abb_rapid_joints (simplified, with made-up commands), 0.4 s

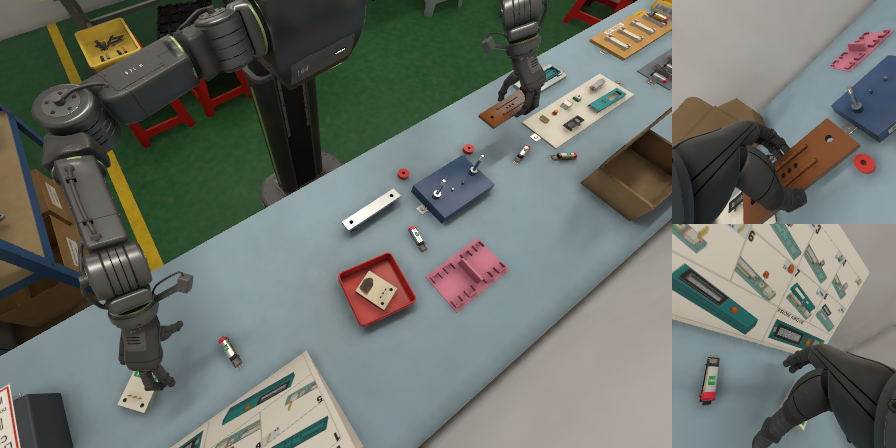R joints 108 89 -114 83 68 -54 41, 476 -626 78, 0 1 -100, 78 -62 0, 81, tips 12 -9 103, 20 88 104, 5 88 105, -9 34 55, -18 33 50. L joints 121 73 -122 120 69 -57 50, 500 291 128, 0 0 -100, -100 8 0, 45, tips 12 -9 104, 20 -67 106, 5 -67 105, -9 -36 47, -18 -36 43. Torso joints 646. Base. Camera 703 -424 675, -36 28 -89, 63 78 -1
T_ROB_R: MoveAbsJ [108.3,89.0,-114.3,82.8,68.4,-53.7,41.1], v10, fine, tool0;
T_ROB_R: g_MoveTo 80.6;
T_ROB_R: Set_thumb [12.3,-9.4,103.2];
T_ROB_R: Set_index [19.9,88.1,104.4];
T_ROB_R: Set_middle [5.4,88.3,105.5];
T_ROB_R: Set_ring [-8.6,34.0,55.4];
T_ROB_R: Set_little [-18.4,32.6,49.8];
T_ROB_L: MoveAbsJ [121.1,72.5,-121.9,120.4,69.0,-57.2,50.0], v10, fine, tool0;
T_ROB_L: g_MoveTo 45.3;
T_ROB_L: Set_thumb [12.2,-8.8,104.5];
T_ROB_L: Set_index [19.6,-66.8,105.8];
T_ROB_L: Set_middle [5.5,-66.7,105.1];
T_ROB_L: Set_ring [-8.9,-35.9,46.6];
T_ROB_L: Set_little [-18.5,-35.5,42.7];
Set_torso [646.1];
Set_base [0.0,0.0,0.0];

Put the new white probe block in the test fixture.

T_ROB_R: MoveAbsJ [107.9,81.4,-120.7,59.7,76.7,-48.5,38.4], v300, fine, tool0;
T_ROB_R: g_MoveTo 80.1;
T_ROB_R: Set_thumb [12.3,-9.2,103.8];
T_ROB_R: Set_index [19.9,87.8,104.8];
T_ROB_R: Set_middle [5.3,88.0,105.4];
T_ROB_R: Set_ring [-8.6,34.0,54.9];
T_ROB_R: Set_little [-18.2,32.6,49.8];
T_ROB_L: MoveAbsJ [121.9,72.4,-122.9,120.4,68.9,-56.9,50.3], v10, fine, tool0;
T_ROB_L: g_MoveTo 30.1;
T_ROB_L: Set_thumb [13.2,-23.8,103.2];
T_ROB_L: Set_index [19.3,-60.4,104.8];
T_ROB_L: Set_middle [4.9,-58.4,103.4];
T_ROB_L: Set_ring [-9.1,-36.0,46.5];
T_ROB_L: Set_little [-18.1,-35.5,42.6];
Set_torso [647.4];
Set_base [0.2,-0.1,0.0];
